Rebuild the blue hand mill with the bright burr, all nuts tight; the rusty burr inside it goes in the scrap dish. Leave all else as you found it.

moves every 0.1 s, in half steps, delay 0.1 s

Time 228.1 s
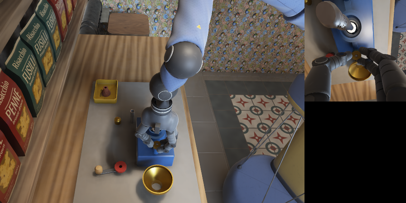C546 R514678373501600500597499475013t500481674i515518677m485515676e548554471

R506494501500554502500
R506494501500546500500e494514501
R506494501500542500500
R506494501500538500500
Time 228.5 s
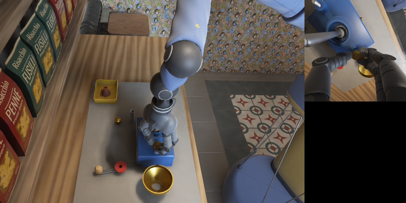C546 R514678374500600500577500436013t500481674i515518677m485515676e546558473

R506494501500530500500
R502496498500498500500
hold
R504496499
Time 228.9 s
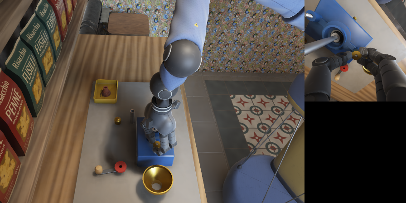C546 R514678374500600499568499427013t500481674i515518677m485515676e545559474

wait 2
Rt500530484i500472487m500478490
Rt500513495i500488496m500491497
Rt500499500i500501500m500501500
R504492500t500498500i500502500m500502500
R504472500t500498500i500502500m500502500
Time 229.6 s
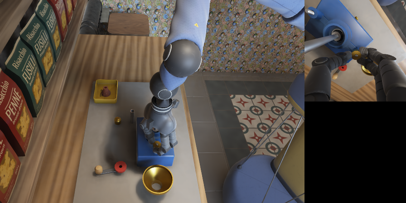C546 R514678374500600499570499429015t500479674i515519678m485516676e545559474

R504448500
R502424498e516462500
R502412498i500503500m500504500e520454498
R502408500502498500500t500498501m500505501e525448497
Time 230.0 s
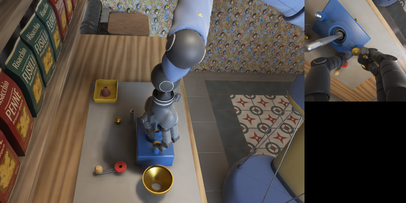C546 R514669374500600499570499429019t500478674i515521678m485518677e548554475

R503408506502494500500t500497502i500503500m500506501e539428497
R505410529500488500500t500497502m500504501e542426517
R507416557500484500500t500498501e537442547
R506440585500480500500e527466572
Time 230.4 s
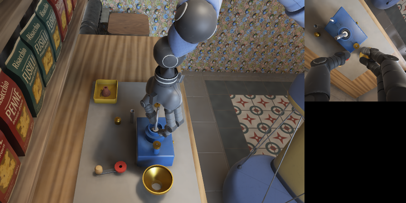C546 R515651376500600499573500432026t500475676i515524678m485523677e555539476

R506464599502478500500
R507486604502476500500t500499500
R507500604502474500500
R507516604502474500500e516508587
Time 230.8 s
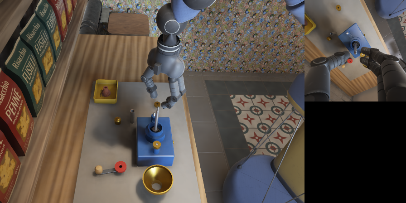C546 R516642396499600499583500444028t500474676i515524678m485524678e561534495

R508526602502474498500e516512583
R510542598502474498500e510522580
R509552592502474500500e500544581
R506562583502474500500
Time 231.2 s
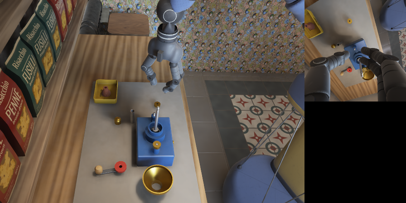C546 R517650420500600499593500464028t500473676i515524678m485524678e564538518

R505572577502474500500
R506580565502474500500
R507588555502474500500
R505594545500476500500
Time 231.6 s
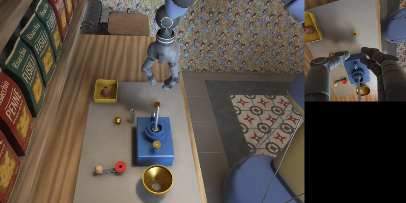C546 R518666436500600500598500482028t500473676i515524678m485524678e563549529

R504598537500478502500
R505600527500480502500
R504596517500482500500
R503574506500486500500e479560509
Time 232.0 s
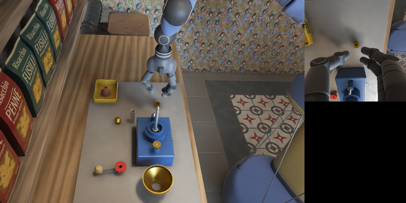C546 R518685442500600500600500496028t500473676i515524678m485524678e561558533

R502550500500490502500e482560512
R502522500e491542511
hold
hold
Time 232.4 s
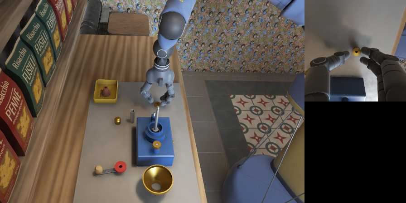C546 R518697444500600500600500504028t500473676i515524678m485524678e557568535

R502496498
R502500498
R504508500e496518503
R504516500e493530507
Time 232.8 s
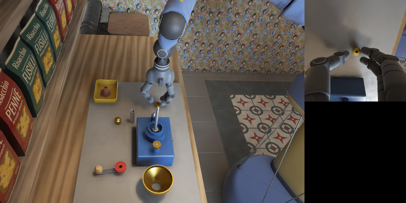C546 R518697444500600500600500504028t500473676i515524678m485524678e557568535

R504518502e493534509
R502516500t500503500i500497500m500497500e493534507
R502512498500500500500t500504500i500496500m500496500e494526503
R504510499t500504500i500496500
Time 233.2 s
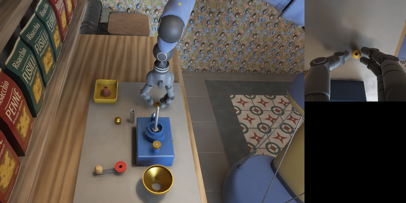C546 R518701444500600500600500504027t500474676i515524678m485524678e556574536

Rt500504500i500496500m500496500
Rt500504500i500496500m500496500
Rt500499500i500496500m500501500
Rt500505498i500497499m500497499
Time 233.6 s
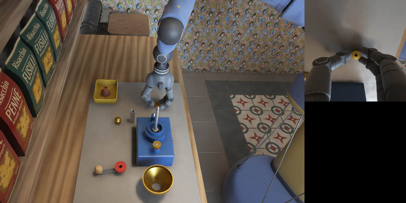C546 R518702444500600500600500504019t500478677i515520678m485520678e555575536

Rt500511496i500493497m500493497
hold
R502494498500498500500m500493498
R502474496500492500500i500492498m500492498
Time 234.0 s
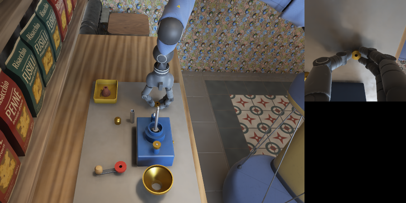C546 R518702444500600500600500504017t500480676i515519678m485519677e555575536

R501448492500482500500
R499422476500462500500
R495410457502442500500t500510497i500492497e500446466
R494412435502428500500t500512496i500490496m500491497e493440443
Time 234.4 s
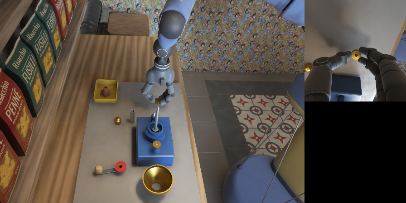C546 R518694442500600500598500518016t500480676i515519678m485519678e557571536

R491422422502422500500t500513495i500489496m500490497e488444430
R489434412500420500500t500514494m500490496e487450422
R487442408500422500500e486454416
R489454408500428500500e484464413
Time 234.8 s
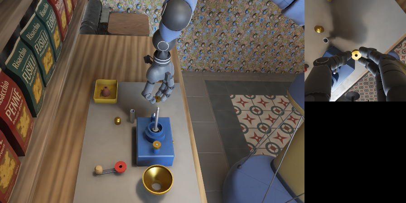C546 R515676424500600500570500572016t500480676i515519678m485518677e555556517

R491466412500438500500e486474418
R494486437500458500500e487490440
R497500461500478500500e490500465
R500504486498492500500
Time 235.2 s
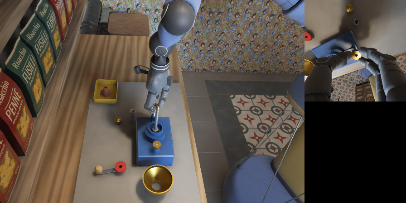C546 R513671409500600501538499593016t500480676i515519678m485518677e552551504

R502502496
hold
hold
hold
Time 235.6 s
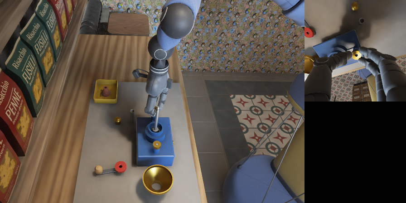C546 R513672408501600500536500593016t500480676i515519678m485518677e552552503

R504498499502500502500
R506500499504500502500
R506502497
R504504497
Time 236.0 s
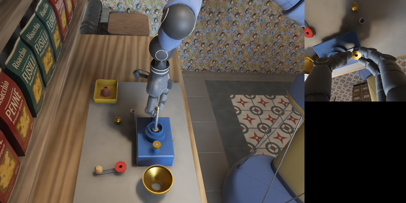C546 R513672408500600501536499593016t500480676i515519678m485518677e552551502

R504506499
R502506500
R502506500t500513495i500488495
R502506498
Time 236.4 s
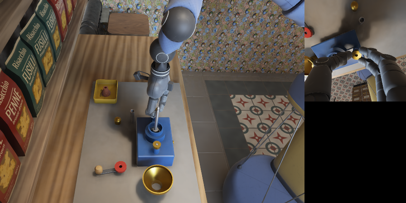C546 R513674408500600501536499593016t500480676i515519678m485518677e551553502

hold
hold
hold
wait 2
R504496499
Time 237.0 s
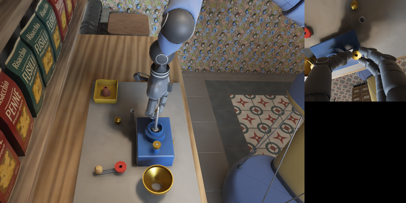C546 R513675408500600501536499593016t500480676i515519678m485518677e551553502

hold
hold
R504502499t500517493i500485494m500487495
R504508500498506500500t500529485i500475489m500478490
